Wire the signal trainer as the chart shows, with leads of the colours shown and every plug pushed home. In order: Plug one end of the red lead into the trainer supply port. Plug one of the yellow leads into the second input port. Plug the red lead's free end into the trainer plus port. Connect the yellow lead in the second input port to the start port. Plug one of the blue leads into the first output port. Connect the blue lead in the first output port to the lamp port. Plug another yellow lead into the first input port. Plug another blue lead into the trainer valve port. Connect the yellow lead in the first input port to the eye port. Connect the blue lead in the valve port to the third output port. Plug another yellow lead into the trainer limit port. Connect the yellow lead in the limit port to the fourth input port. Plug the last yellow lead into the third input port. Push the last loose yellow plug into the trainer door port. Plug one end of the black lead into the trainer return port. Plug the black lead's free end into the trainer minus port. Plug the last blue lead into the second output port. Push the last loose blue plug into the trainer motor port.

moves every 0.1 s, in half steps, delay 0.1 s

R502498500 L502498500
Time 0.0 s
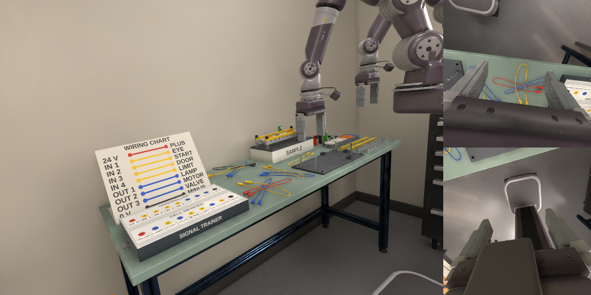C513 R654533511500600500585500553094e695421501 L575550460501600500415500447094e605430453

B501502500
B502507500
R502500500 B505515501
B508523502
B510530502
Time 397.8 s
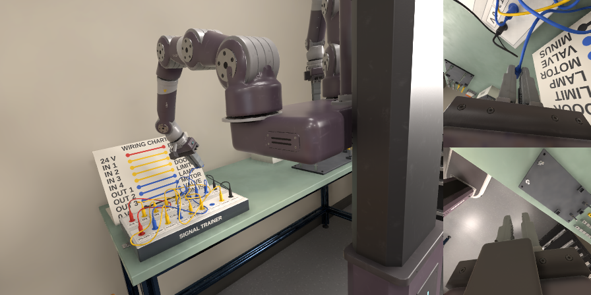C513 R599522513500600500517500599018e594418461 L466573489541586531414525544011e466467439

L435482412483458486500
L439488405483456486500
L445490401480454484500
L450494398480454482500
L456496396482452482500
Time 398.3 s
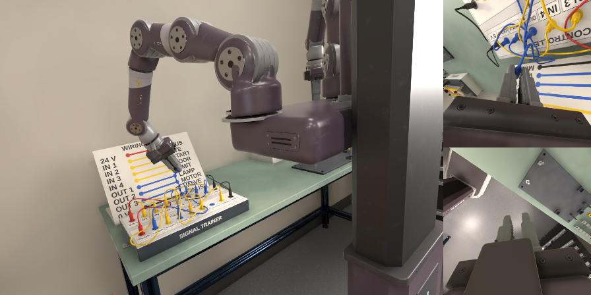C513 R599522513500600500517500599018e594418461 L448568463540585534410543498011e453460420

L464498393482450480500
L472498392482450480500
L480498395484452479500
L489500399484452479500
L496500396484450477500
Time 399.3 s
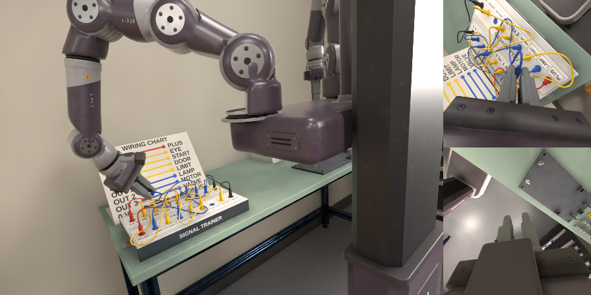C513 R599522513500600500517500599018e594418461 L441568411536580548470559425011e442456381

L508500475495488492500
hold
hold
hold
hold
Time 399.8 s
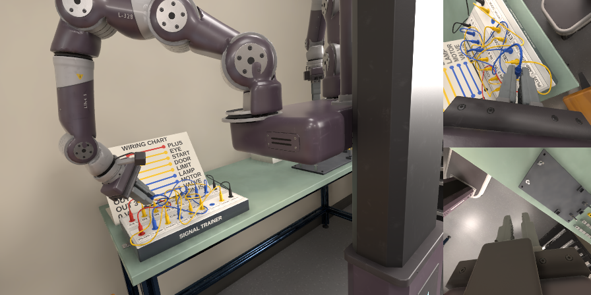C513 R599522513500600500517500599018e594418461 L442568404536579549484557420011e443456376

B503498500
B512492500
B524484500
L501498510 B535477500
B543472500
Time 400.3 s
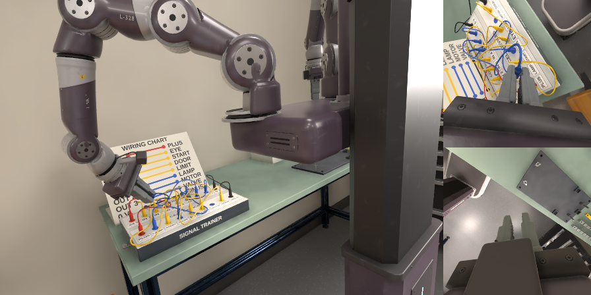C513 R599521517500600501517499599018e594418467 L442568408536579550484558420011e442456382

B548469500
B549468500
B546470500
B539474500
B530480500
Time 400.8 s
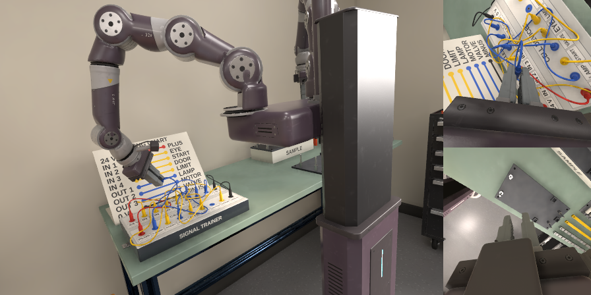C513 R598523549500600500517500599018e593418497 L441568440536579549484557420011e441456411

B518488500
hold
hold
hold
hold
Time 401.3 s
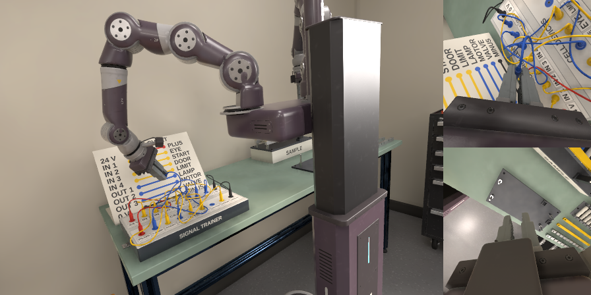C513 R598522559500600500517500599018e593417507 L441567450536579549483557420011e441456421

hold
hold
hold
L502498498500498500500
hold
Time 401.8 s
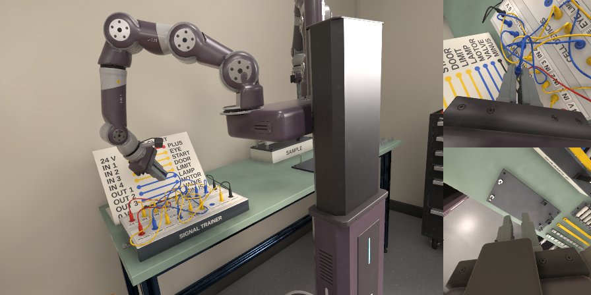C513 R597522559500600500517500599018e593418507 L440568450536579549484557420011e441456421

hold
L509498485500490496500
L517498468497478488500
L531498445494464478500
L543496426493450472500
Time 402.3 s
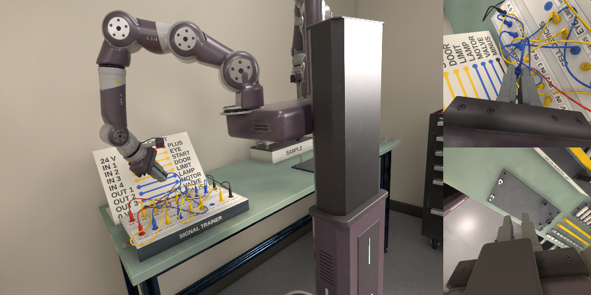C513 R597522559500600500517500599018e593418507 L442568447535578552493557418011e441456418

L553496419495442466500
L561496424495438464500
L566498434496438462500
L569498445498436460500
L572498457502434458500
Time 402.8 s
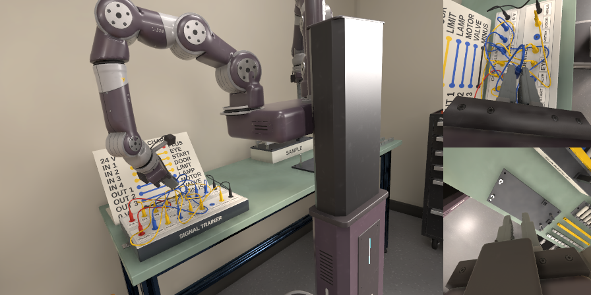C513 R597522558500600500517500599018e593418507 L456567427526571565552547429011e449457393

L573496467504434457500
L570494477506436459500
L565492488510440459500
L560490498512444461500
L551494507511448467500
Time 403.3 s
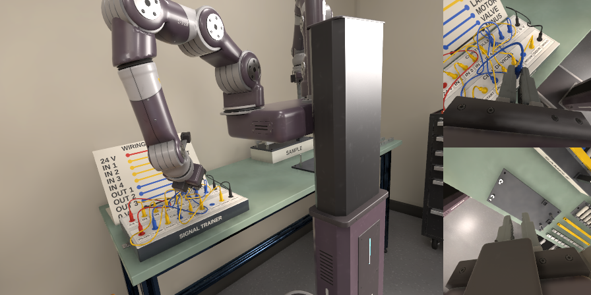C513 R598522558500600500517500599018e593418507 L474566419506560580595520477011e467462368

L534512515508462475500
L520530520506476483500
L508532519
L501526514
L499516508
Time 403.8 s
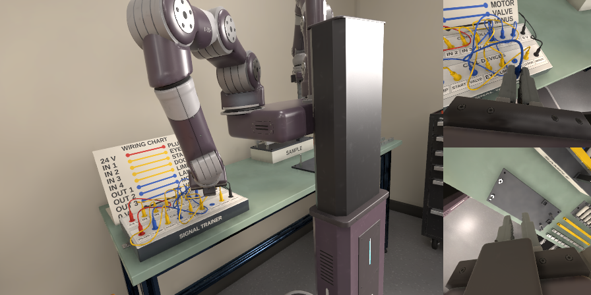C513 R598522558500600501517500599018e593418507 L482571423493554584600500509011e478473358

hold
hold
hold
hold
hold
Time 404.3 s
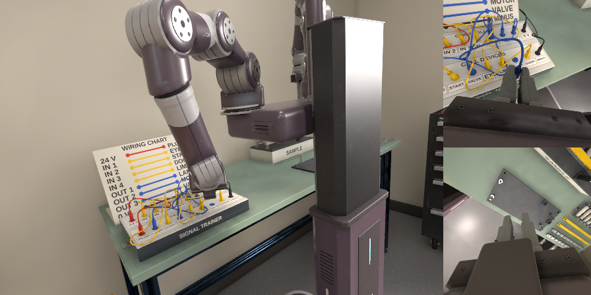C513 R598522558500600501517500599018e593418507 L482572423493554584600501508011e478474358

L500498502
L500498504
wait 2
L500500500
L500502502
L499506514
L499514528
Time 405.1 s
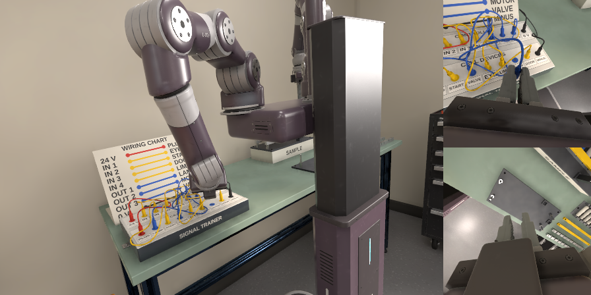C513 R598522558500600501517500599018e593418507 L482572424493554584600501508011e478475358

L500524542
L499530556
L498534560
L499534558
L500536548498498500500e467552529
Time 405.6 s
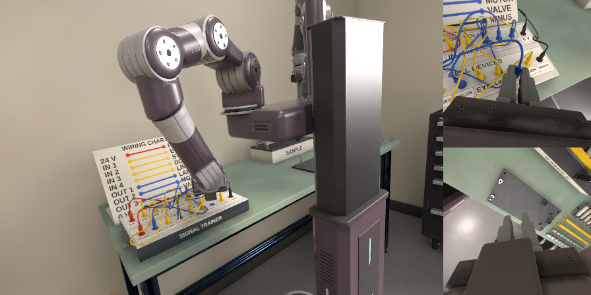C513 R598522558500600501517500599018e593418507 L481579436493554584600500508011e469485364

L499534536
L494526525
L492516519
L491508515
L491502511
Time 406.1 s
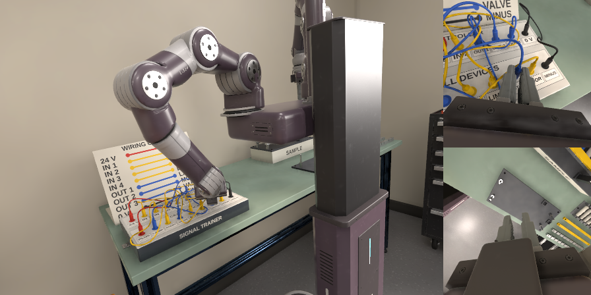C513 R598522558500600501517500599018e593418506 L480587445493555583600500509011e460496373

L495500507
hold
hold
hold
hold
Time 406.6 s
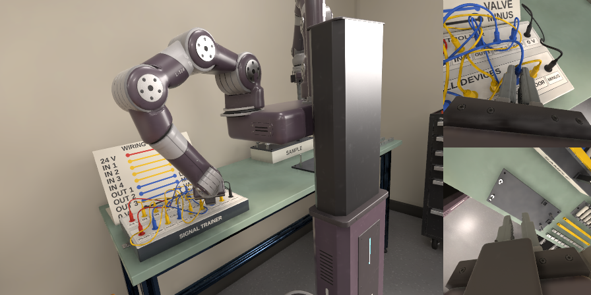C513 R598522558500600500517500599018e593418506 L479588446493555583600500509011e459496374

hold
L502502500
L504506500
L502510500
L500510500
L500510500
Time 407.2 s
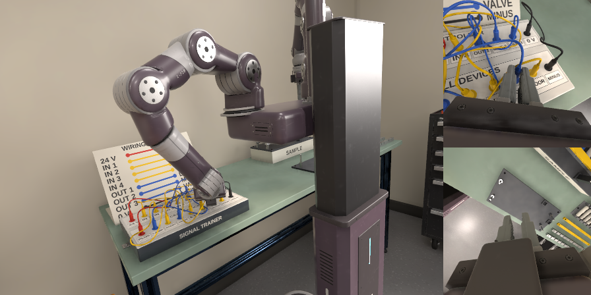C513 R598522558500600500517500599018e593418506 L480589446493555583600500509011e460497374

L500512500
L500514500
L500514498
L500512498
L500516498
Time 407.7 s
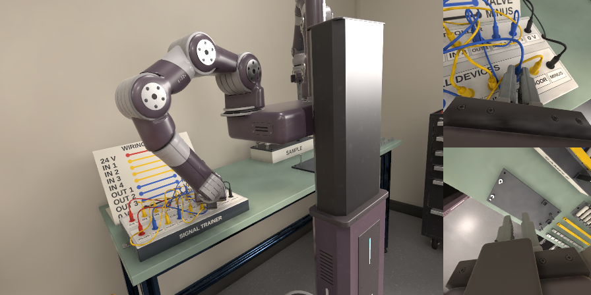C513 R598522558500600500517500599018e593418507 L480592446492554584600500509011e461501374

L500518500
L500516500
hold
L500510500
L500508500
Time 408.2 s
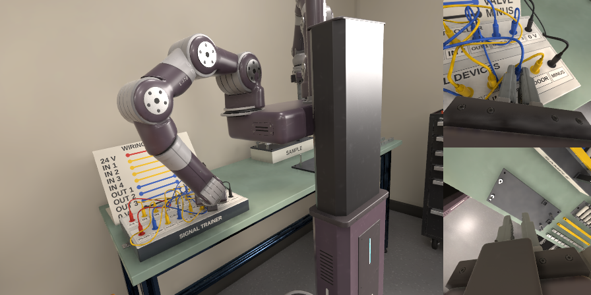C513 R598522558500600501517500599018e593418507 L480593446492553585600501509011e461502373

L500506500
hold
hold
R500500500500500500540 L500504500
R500500502500500500540 L500502500498500500510
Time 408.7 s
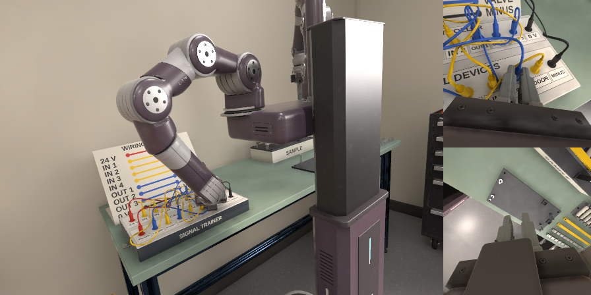C513 R598522558500600501517500599021e593418506 L480593446492554584600500509011e460502374

R500498502500500500540 L500502500498500500507
R500498500500500500536
hold
L502498498
L501492492
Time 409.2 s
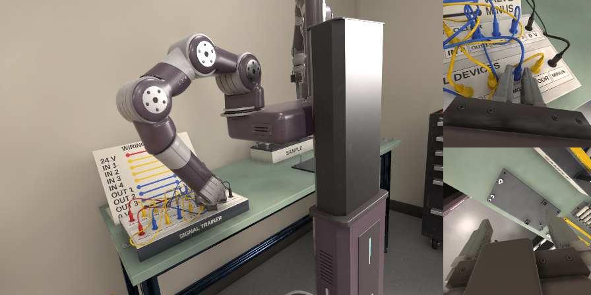C513 R598522558500600501517500599094e593418506 L480593446492554584600500509017e461501374

L502484484
L503464472
L505446463
L503432464498504500500
L497422470496508498500
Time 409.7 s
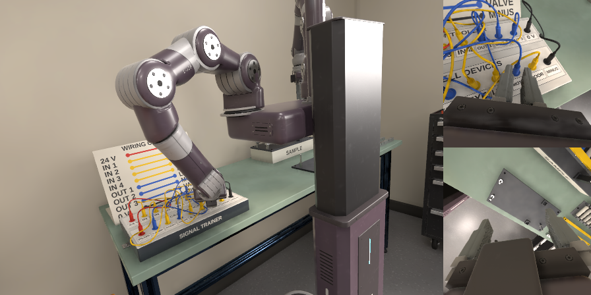C513 R597522558500600501517500599094e593418506 L480586440492555583600501509018e465493367

L480416484492522499500
L464418499484536499540
L449420511476548500540
L441420518472554503540
L438420520469556507540
